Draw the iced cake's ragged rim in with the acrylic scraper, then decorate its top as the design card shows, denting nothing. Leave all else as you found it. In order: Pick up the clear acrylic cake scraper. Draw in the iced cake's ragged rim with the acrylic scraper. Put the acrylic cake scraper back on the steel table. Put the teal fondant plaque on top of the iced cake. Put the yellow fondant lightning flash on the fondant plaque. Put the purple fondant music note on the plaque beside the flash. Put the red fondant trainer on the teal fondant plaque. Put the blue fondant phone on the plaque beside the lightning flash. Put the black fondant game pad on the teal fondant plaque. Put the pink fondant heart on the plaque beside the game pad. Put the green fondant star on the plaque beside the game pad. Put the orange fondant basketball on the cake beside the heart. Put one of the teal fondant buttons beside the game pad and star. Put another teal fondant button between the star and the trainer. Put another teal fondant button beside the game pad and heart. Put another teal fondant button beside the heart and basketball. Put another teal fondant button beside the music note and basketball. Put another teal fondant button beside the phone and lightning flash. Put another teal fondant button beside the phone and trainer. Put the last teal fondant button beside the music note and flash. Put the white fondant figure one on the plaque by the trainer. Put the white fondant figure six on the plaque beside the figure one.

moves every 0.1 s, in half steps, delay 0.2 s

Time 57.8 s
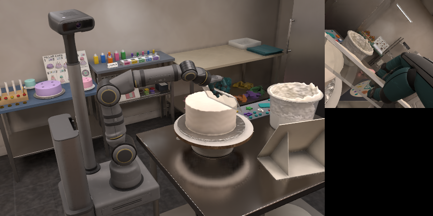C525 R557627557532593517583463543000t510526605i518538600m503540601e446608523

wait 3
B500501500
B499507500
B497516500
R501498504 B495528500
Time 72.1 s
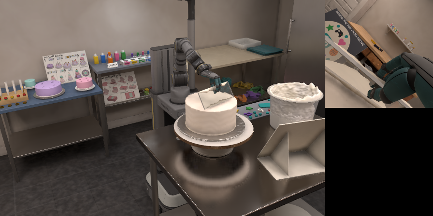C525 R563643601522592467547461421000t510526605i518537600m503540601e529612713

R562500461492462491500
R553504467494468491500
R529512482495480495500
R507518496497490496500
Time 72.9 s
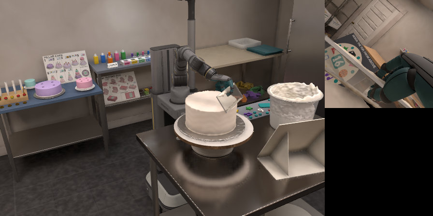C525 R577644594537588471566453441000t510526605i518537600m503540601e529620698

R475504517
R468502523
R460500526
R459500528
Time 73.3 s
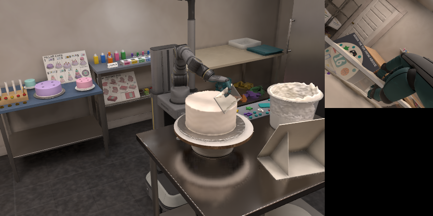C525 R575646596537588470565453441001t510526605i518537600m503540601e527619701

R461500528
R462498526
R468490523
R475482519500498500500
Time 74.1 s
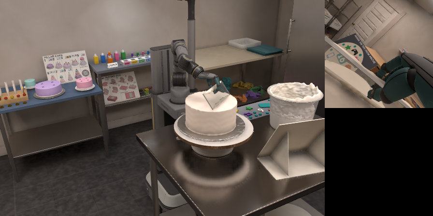C525 R564643605538588470566452442000t509526605i518537600m503540601e524614710

R551500502493450483500
R553502502495450483500
R549506499497456484500
R540508498497462486500
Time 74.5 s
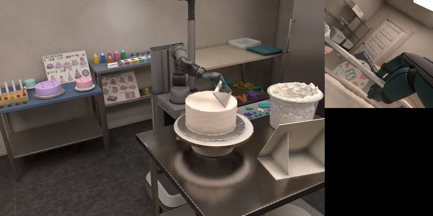C525 R571642606551583478574445462000t509526605i518537600m503540601e522618701

R520514500498476490500
R502520502
R490520502
R488514502
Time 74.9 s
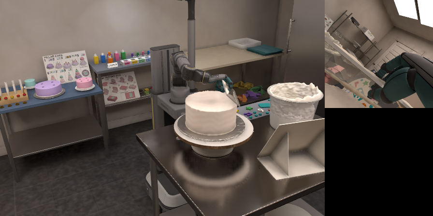C525 R579644606561578490576438482000t509526605i518537600m503540601e522628690

R486510501
R480506502
R468504502
R460502504
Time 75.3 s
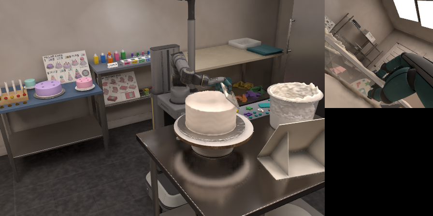C525 R578647607562578491576437483000t509526605i518537600m503540601e521628690

R454500505
R452502505
R452500505
R454498503
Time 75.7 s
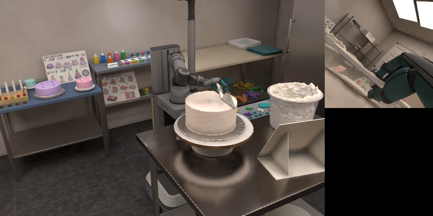C525 R571647607562578491576437483000t509526605i518537600m503540601e519627691

R460488502
R466482503
R480482502
hold
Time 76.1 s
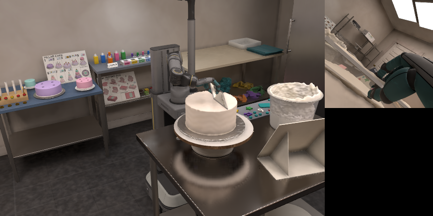C525 R563647608562578491576437483000t509526605i518537600m503540601e516627692

R498496500
hold
hold
hold
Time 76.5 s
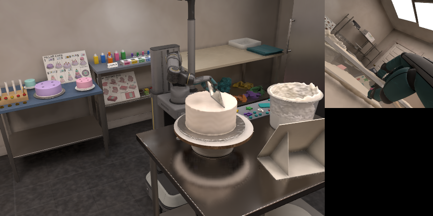C525 R561645608562578491576437483000t509526605i518537600m503540601e515627692

R500498500
hold
R500496502
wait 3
R521496514500502502500
R543494530501506504500
R574488553502510510500
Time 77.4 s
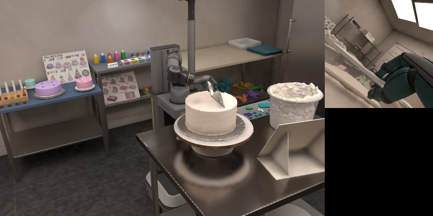C525 R561644609562578491576437483000t509526605i518537600m503540601e515627692

R593486567503514514500
R614484584503516518500
R628484593504518520500
R635484598504520520500
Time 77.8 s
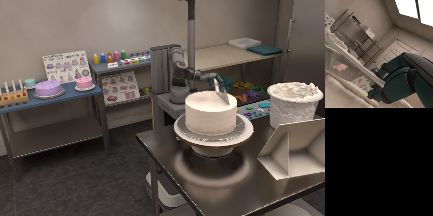C525 R571643616558581489578441478000t509526605i518537600m503540601e520618702

R637484597504520520500
R637488597504520520500
R637492595506520521500
R637498595508520521500
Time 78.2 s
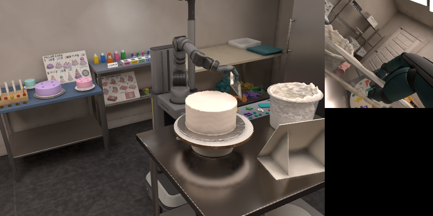C525 R594641632547587485581451467000t509526605i518537600m503540601e528610720

R639502593508520521500
R638506591508522519500
R638512589507522517500
R633518584507520515500
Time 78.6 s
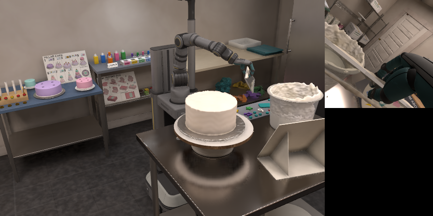C525 R618641649533593484582464455000t509526605i518537600m503540601e532608727

R624524580507520515500
R609526568507518515500
R595526559507518513500
R576524546506514509500
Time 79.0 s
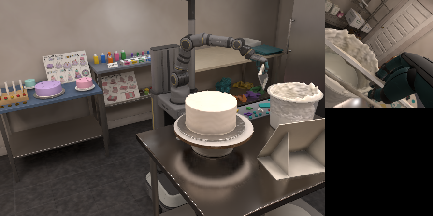C525 R642644665521597485579474445000t509526605i518537600m503540601e541611722

R561520539505510507500
R535512524503506504500
hold
hold
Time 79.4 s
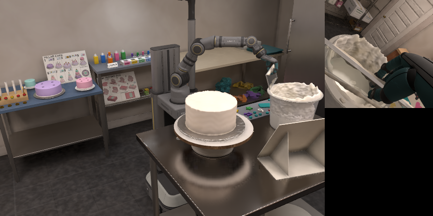C525 R657649674513598488575482436000t509526605i518537600m503540601e555617719

hold
hold
hold
hold
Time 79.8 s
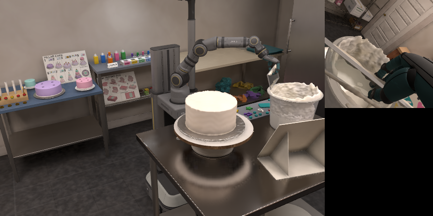C525 R659650676512599488575483436000t509526605i518537600m503540601e558618719

R497496496
R495496495
hold
hold
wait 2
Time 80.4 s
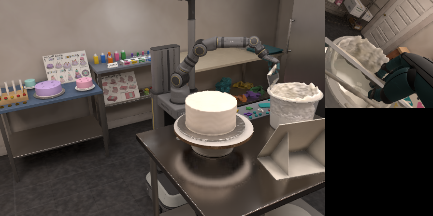C525 R659650675512599488575483436000t509526605i518537600m503540601e558618719

R500512502498504500500
R503526504498508500500
R503532506
R500524502498504500500
R492514491
